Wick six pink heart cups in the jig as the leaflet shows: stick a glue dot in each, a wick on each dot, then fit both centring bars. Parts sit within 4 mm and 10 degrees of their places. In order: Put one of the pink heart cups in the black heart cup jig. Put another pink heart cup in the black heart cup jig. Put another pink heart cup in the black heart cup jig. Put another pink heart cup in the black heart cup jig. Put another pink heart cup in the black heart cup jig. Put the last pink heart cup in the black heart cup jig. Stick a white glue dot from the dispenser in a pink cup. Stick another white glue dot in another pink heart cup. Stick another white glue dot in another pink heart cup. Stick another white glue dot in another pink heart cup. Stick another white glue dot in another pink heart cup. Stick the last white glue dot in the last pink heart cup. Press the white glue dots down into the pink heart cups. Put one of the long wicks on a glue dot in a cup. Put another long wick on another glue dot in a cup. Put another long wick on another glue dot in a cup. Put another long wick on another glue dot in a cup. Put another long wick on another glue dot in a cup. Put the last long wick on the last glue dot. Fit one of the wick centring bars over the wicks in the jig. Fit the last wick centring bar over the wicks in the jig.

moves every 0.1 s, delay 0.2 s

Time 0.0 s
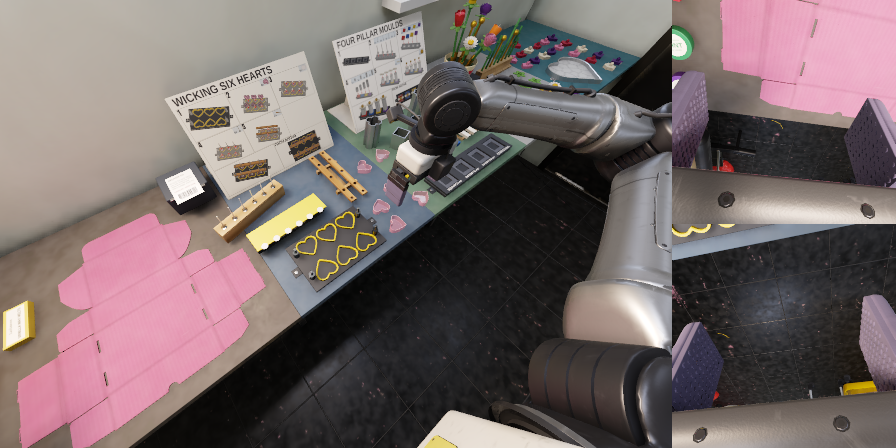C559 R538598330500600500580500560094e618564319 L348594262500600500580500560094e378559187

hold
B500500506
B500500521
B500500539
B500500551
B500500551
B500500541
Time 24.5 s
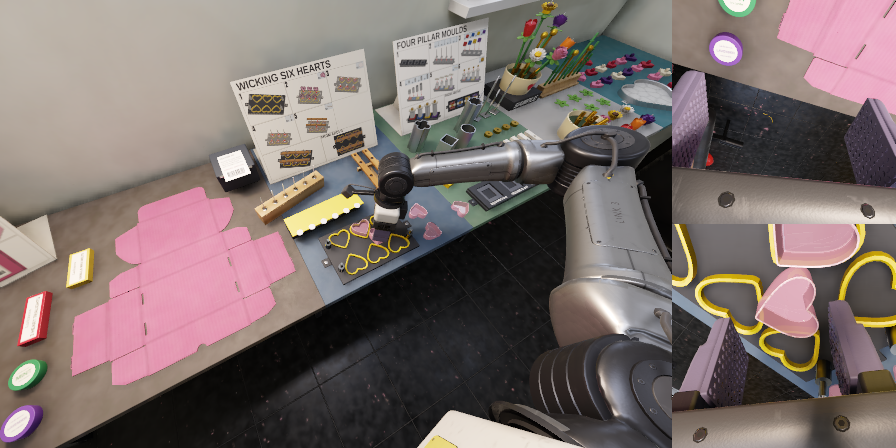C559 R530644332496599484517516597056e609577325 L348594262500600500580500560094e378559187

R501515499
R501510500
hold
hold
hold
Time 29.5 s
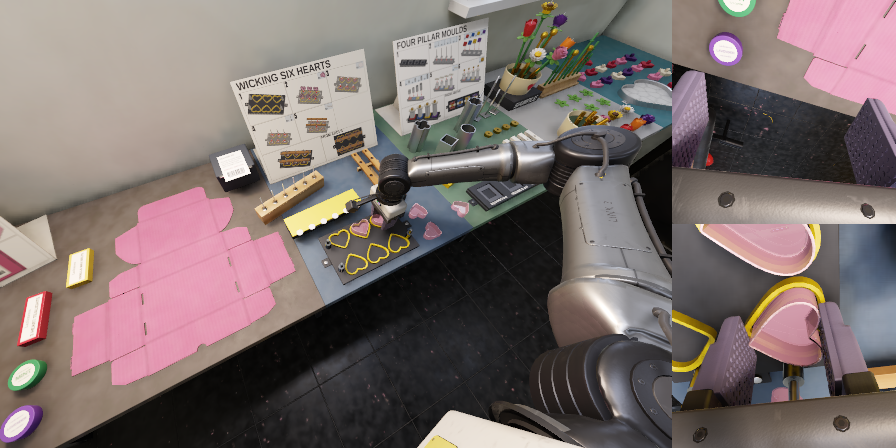C559 R534652345500600500455501589049e607578326 L348594262500600500580500560094e378559187

hold
R500493500
R500482500
R504475502500501500500
R510476504500504500500
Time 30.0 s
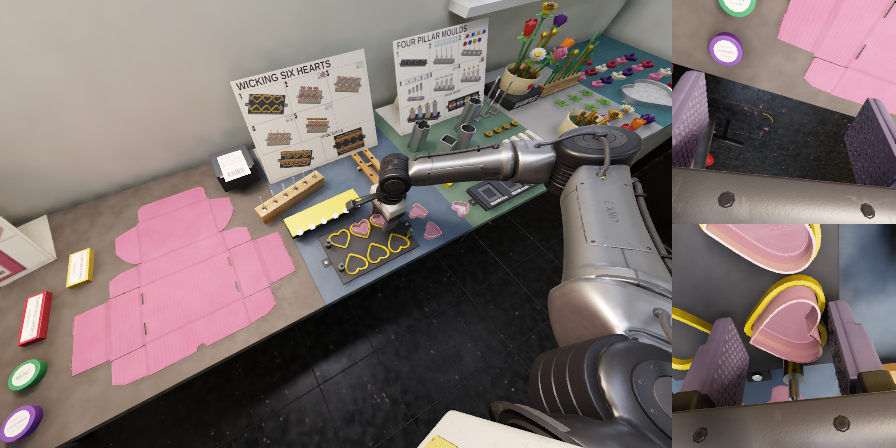C559 R534650345500600500455500589055e608577326 L348594262500600500580500560094e378559187

R520483507500509500500
R532491511500515500500
R542497514500519500500
R547500516500521500500
R542501515500519500500
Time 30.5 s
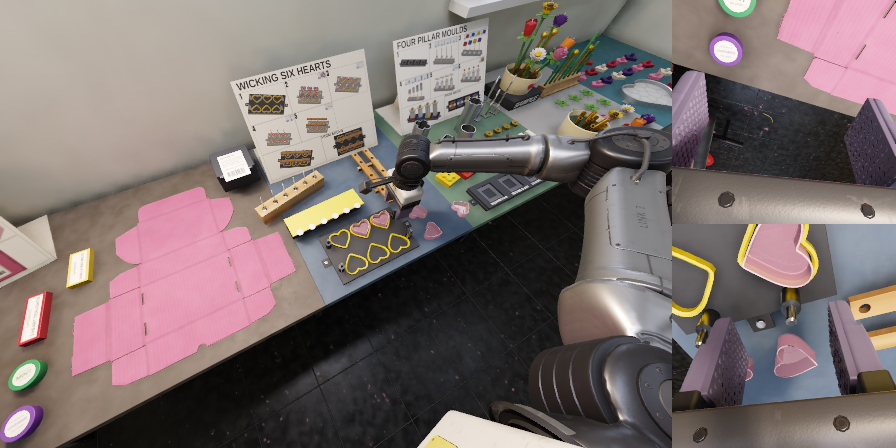C559 R544641349500600500470500595055e616575321 L348594262500600500580500560094e378559187

R531503511500515500500
R518508507500509500500
R508514503
R503513501500501500500
R500507500
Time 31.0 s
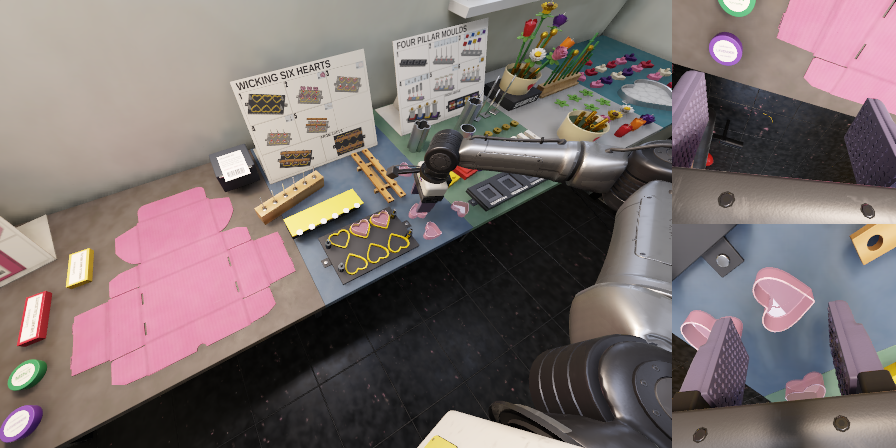C559 R561643355500600500496500600055e627574312 L348594262500600500580500560094e378559187

hold
hold
hold
R500508500
R500516500
R500519500
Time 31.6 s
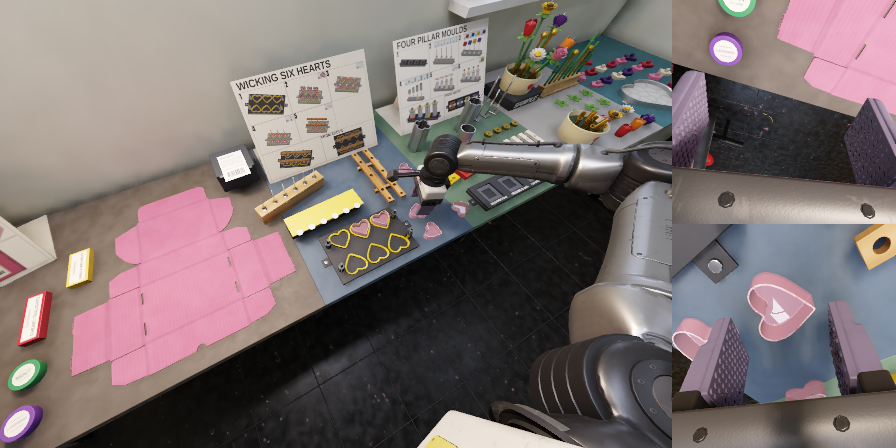C559 R561646355500600500497500600055e626575313 L348594262500600500580500560094e378559187

R500517500
R500510500
hold
hold
R500500500500499499497
